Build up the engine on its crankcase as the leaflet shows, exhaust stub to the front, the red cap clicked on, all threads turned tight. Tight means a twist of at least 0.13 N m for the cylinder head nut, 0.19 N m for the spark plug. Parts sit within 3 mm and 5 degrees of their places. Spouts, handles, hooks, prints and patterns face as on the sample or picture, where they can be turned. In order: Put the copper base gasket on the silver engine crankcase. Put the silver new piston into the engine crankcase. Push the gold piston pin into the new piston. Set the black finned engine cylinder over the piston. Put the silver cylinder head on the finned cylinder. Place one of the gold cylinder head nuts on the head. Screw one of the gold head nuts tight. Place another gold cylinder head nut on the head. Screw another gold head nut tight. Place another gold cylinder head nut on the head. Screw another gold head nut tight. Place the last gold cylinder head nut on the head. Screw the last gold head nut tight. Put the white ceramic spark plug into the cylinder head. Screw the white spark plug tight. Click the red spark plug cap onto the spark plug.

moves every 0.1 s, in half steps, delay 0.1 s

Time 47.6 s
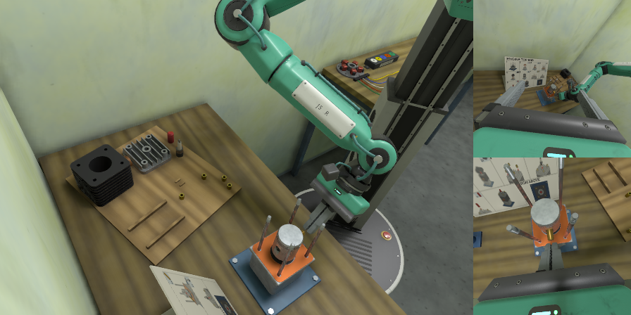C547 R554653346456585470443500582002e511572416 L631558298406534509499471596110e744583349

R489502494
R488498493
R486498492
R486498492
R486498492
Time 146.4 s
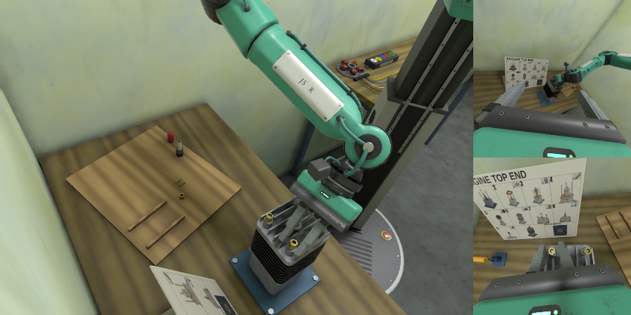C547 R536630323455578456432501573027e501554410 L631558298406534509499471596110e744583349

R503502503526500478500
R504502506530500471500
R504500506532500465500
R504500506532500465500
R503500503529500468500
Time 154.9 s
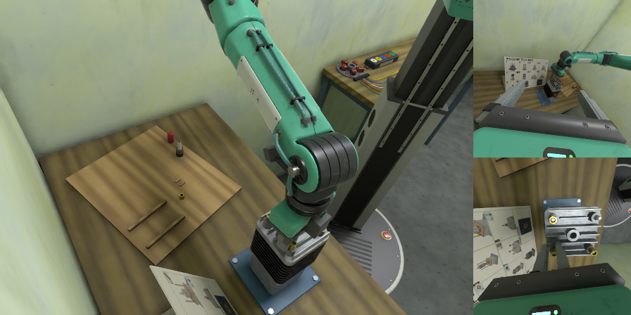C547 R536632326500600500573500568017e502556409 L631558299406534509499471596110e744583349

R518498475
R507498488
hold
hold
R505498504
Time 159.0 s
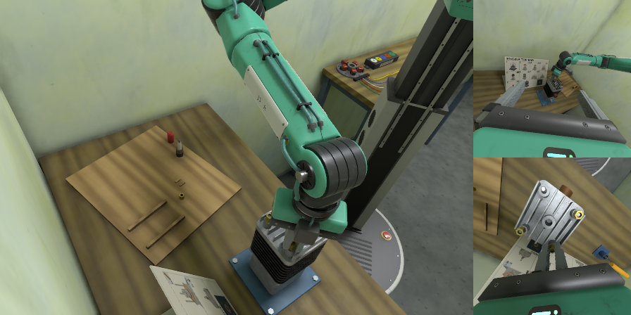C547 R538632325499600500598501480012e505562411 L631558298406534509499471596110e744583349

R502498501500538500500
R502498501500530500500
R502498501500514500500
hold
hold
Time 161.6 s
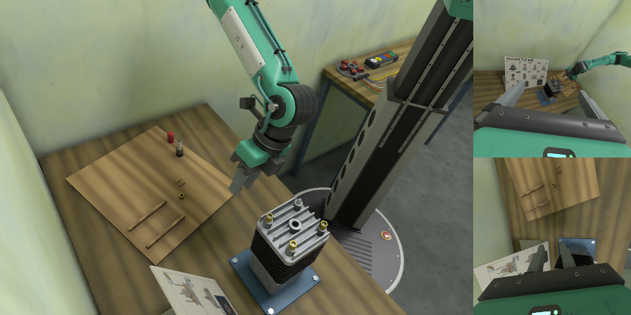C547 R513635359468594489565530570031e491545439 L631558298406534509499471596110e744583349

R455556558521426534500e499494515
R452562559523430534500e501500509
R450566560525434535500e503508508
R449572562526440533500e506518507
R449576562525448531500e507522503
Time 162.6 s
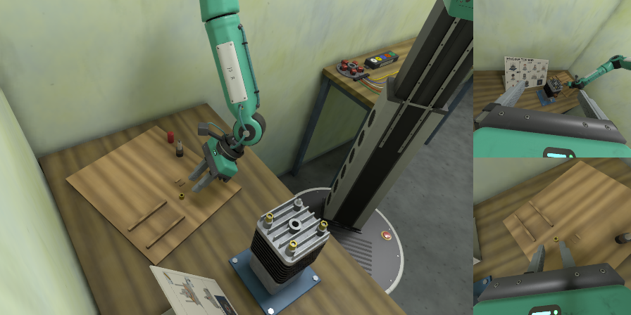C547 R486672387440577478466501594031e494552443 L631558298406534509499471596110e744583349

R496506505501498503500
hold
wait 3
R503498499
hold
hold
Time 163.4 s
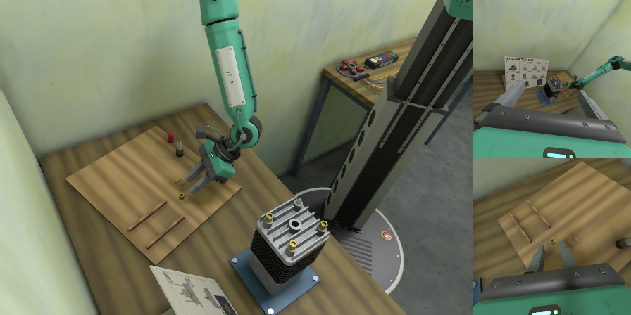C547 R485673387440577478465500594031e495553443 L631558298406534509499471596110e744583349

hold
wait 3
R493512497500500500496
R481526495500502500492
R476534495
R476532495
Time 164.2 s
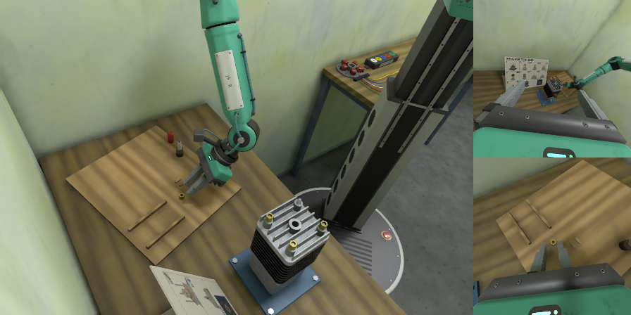C547 R483676386440577478466500594023e496555442 L631558298406534509499471596110e744583349

R481526495
R484518496
R493510497
hold
hold
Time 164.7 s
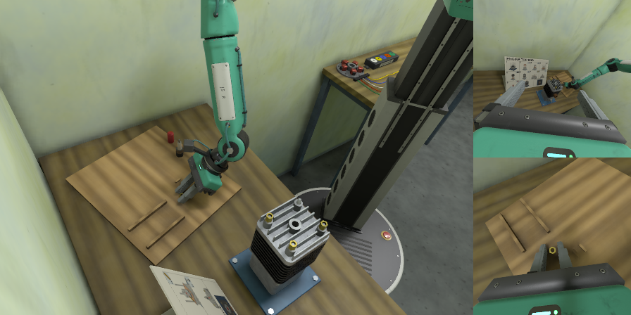C547 R478683385440577478466500594023e498559439 L631558298406534509499471596110e744583349

R502496501500500500486
hold
hold
R501498503
hold
R501498503500500500496
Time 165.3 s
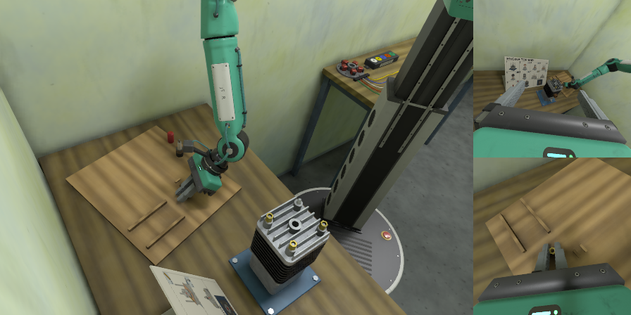C547 R478683385440577479466500594012e498559439 L631558298406534509499471596110e744583349

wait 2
R504478500
R512456496
R528434489500498500500
R545422483500494500500
R559416475500492500500
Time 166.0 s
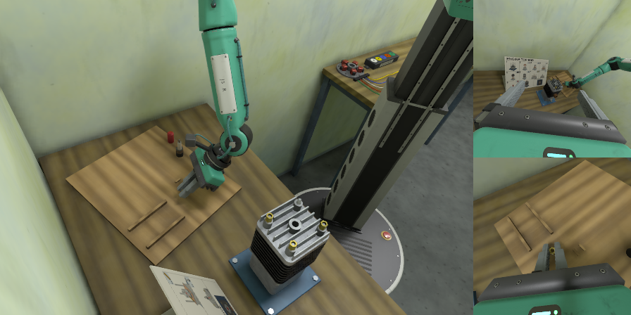C547 R481675384440577478466500594012e495554442 L631558298406534509499471596110e744583349

R569418470500490500500e485464501
R575422466501488498500
R577424465501484498500
R580428464500482500500
R582430465500480500500
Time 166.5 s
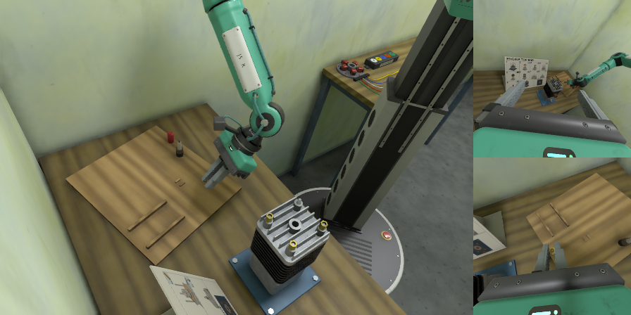C547 R498654376443578473456500590012e491545443 L631558298406534509499471596110e744583349

R582430463500480500500
R582432465498480499500
R584436463498482499500
R587438462499482502500
R588440460499484502500e508516452
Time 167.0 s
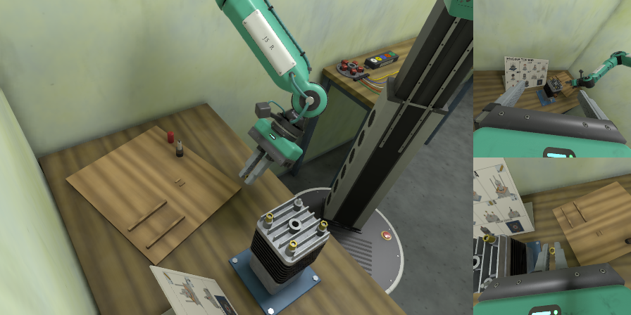C547 R520636366449578463441500581012e491544440 L631558298406534509499471596110e744583349

R587442462499488502500
R579454466500492500500
R569470470500494500500
R553486479498496499500
R539496487497496501500
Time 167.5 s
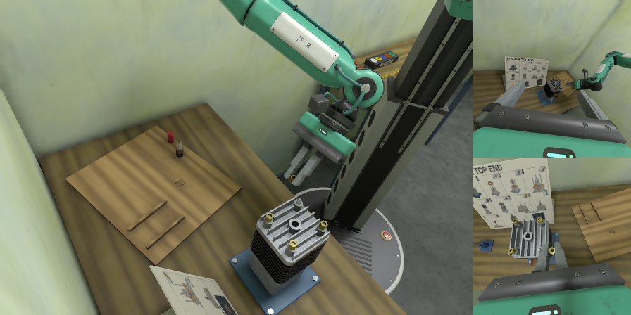C547 R542624355453577458433500574012e495551426 L631558298406534509499471596110e744583349

R527500491
R517502494
R511502498
R509500499
hold
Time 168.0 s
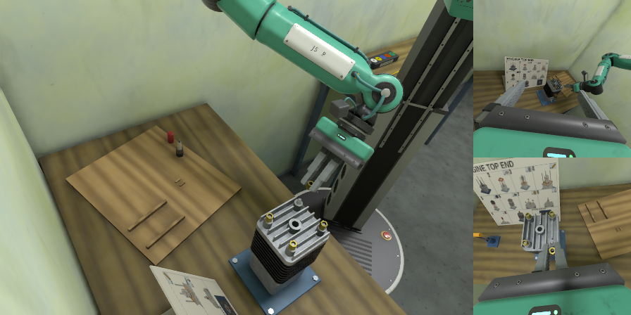C547 R548624353453577456432500573012e497554422 L631558298406534509499471596110e744583349

hold
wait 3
R501500503
R500500504
hold
hold
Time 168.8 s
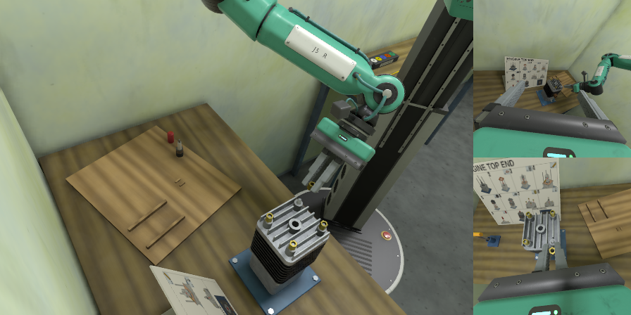C547 R548624353453577456432500573012e498555422 L631558298406534509499471596110e744583349

hold
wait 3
R491502490500498500500
R479506481
R476508478
R479510481
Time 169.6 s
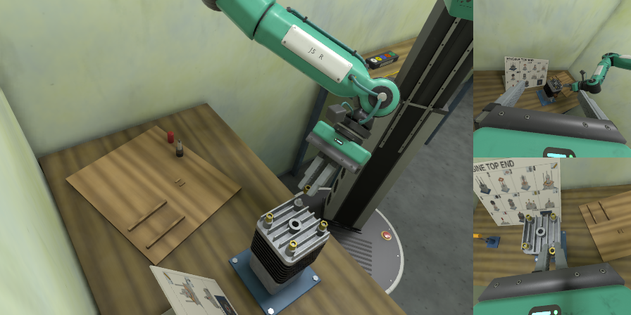C547 R545625350453577456431500573012e497554422 L631558298406534509499471596110e744583349

R488510491500500500500
R496510499
R501508503
R501508503
R501508503
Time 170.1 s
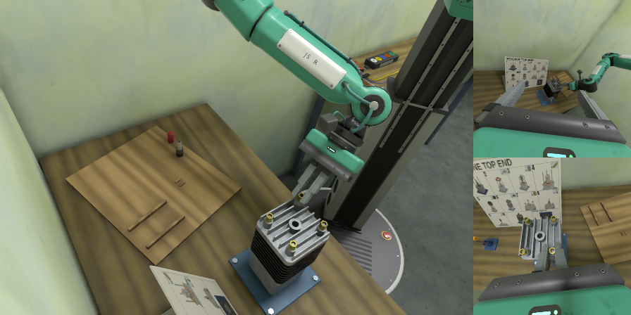C547 R543628349453577456431500573012e497554422 L631558298406534509499471596110e744583349

R501508503
hold
hold
R502498501
hold
R502498501500500500515
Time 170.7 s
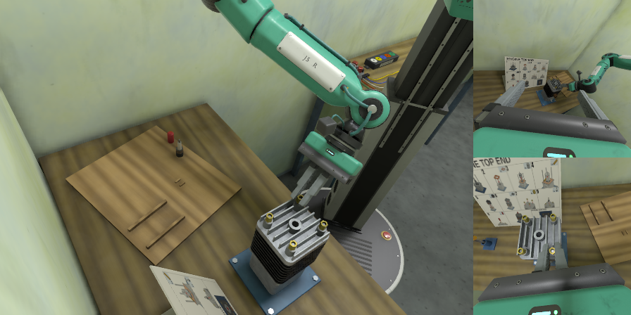C547 R543630349453577456431500573012e497555422 L631558298406534509499471596110e744583349

hold
hold
hold
R501498503501500498500
R500498504508500490500
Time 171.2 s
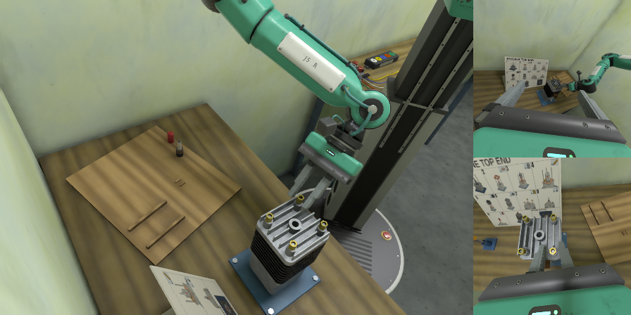C547 R543630349454577457431500573027e497555422 L631558298406534509499471596110e744583349

R502500505517500483500
R502502505525500473500
R503502503532500467500
R505500504534500466500
R505500504532500465500
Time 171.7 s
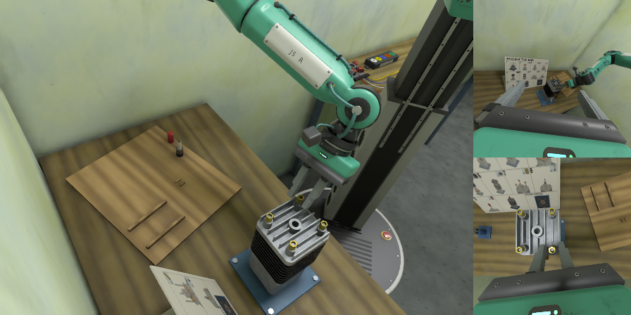C547 R544631349474594477431499573027e494548422 L631558298406534509499471596110e744583349

R504502506529500468500
R504500506526500471500
R505500504523500474500
R504498501518500481500
R503500503511500489500
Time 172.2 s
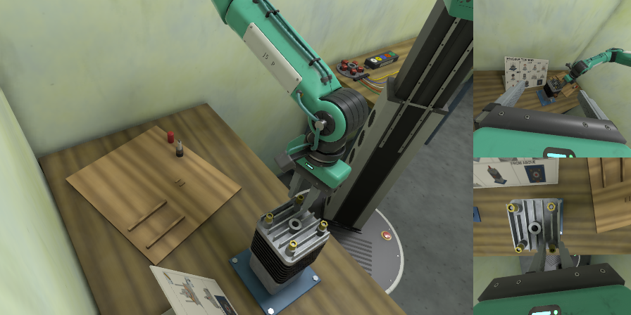C547 R544631350497600497431500573027e493545422 L631558298406534509499471596110e744583349

hold
hold
hold
hold
R500498504501508503500
R502498505501518503480e500498494
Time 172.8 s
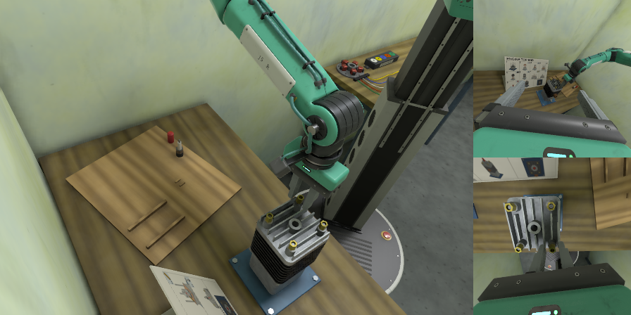C547 R544631350501600500431500573027e493545421 L631558298406534509499471596110e744583349

R503498503499528502500
R501498503500540500500
R501498503500566500500
R501498503499592502500
R501498503499604502500
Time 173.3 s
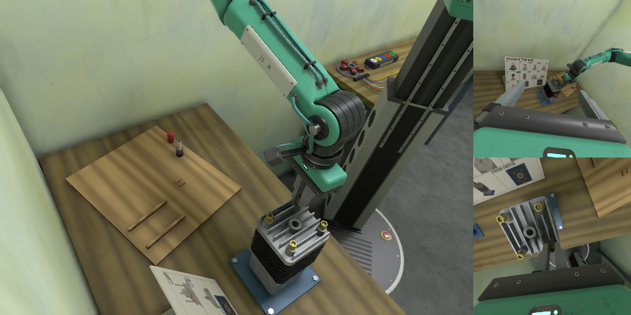C547 R545631350500600500467500595012e494547422 L631558298406534509499471596110e744583349

R501498503502608501500
R500498504502608501500
R500498504502604501500
R500498504502584501500e504510501
R500498504502560501500
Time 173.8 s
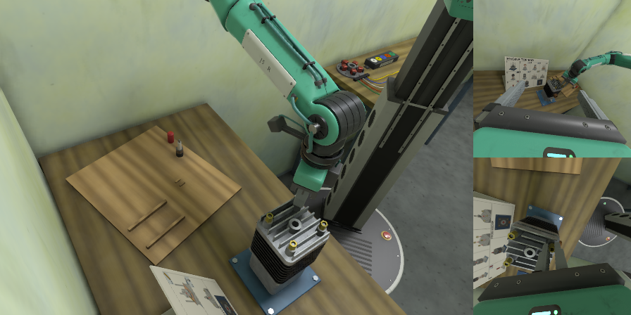C547 R545631350500600500558500581012e495551425 L631558298406534509499471596110e744583349

R500498504502532501500
R500498506500510500510
R498498516500500500505
R496498522
R489498517502500501500
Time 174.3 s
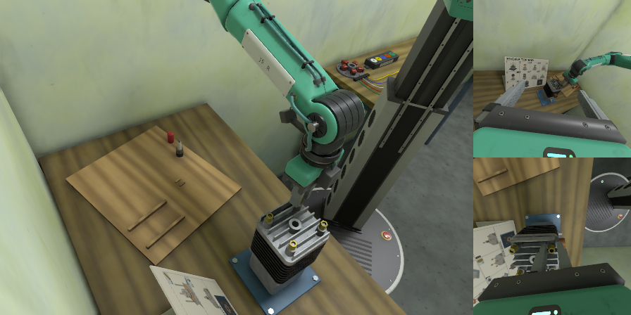C547 R544631352499600499573501568017e494550427 L631558298406534509499471596110e744583349

R486500508
R495500490
R510498474
R525498469
R530498473
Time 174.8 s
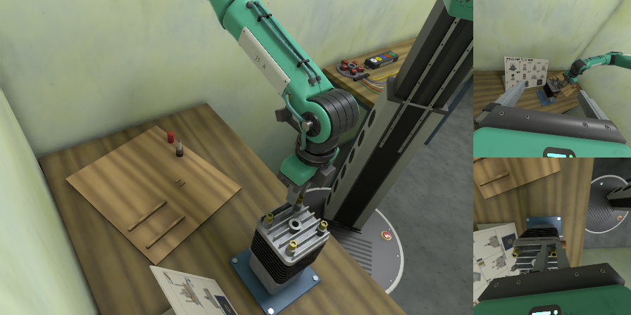C547 R543631351500600501573500568017e496552424 L631558299406534509499471596110e744583349

R523498490
R511498515
R492498533
R479498539
R476498529
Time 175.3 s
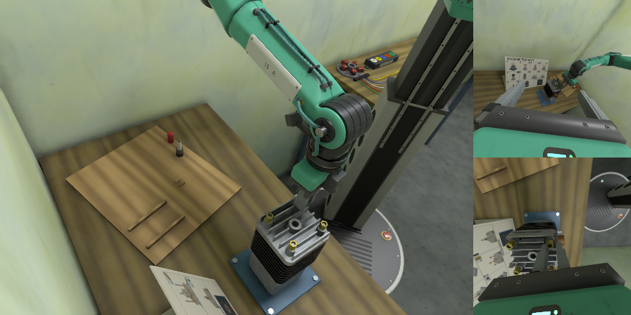C547 R545631350499600500573501568017e495551426 L631558298406534509499471596110e744583349

R482498513
R495498492
R511500472
R525500469
R530498473
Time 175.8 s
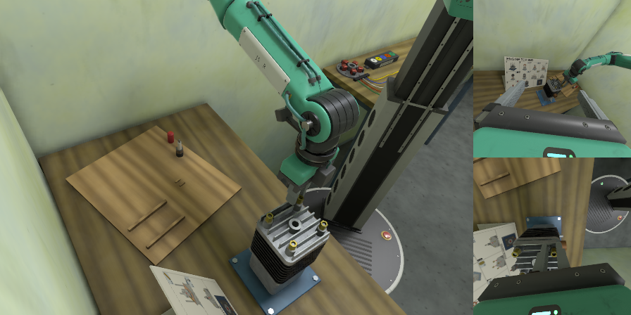C547 R544632350500600501573500568017e496552424 L631558299406534509499471596110e744583349

R520498493
R510498514
R492498531
R480498537
R475498531
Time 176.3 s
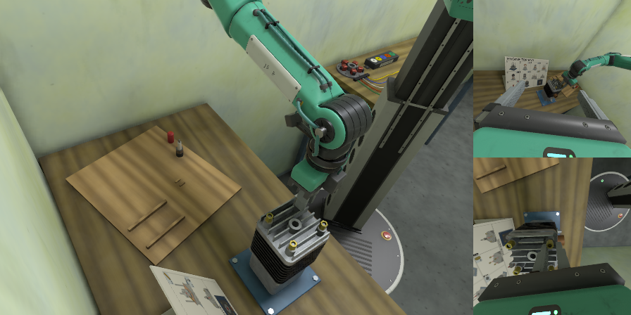C547 R546632349499600500573501568017e496552424 L631558298406534509499471596110e744583349

R481498516
R495498490
R511500470
R525500469
R529498475e512510468
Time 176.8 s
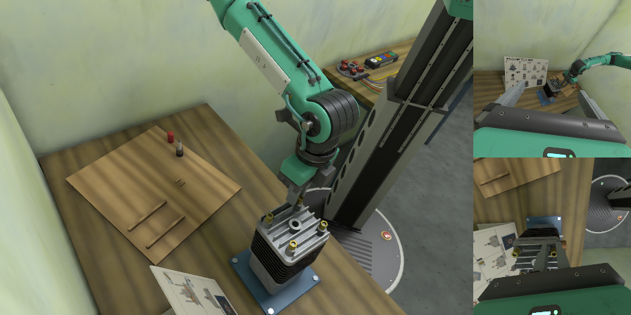C547 R544632350500600501573500568017e496553424 L631558299406534509499471596110e744583349

R522498493
R510498514
R492498533
R477498538
R475498531
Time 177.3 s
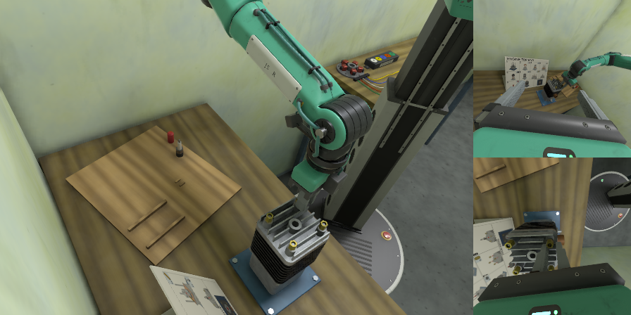C547 R545632350499600500573501568017e495551426 L631558298406534509499471596110e744583349

R481498516
R495498492
R509500471
R525500469
R530498473
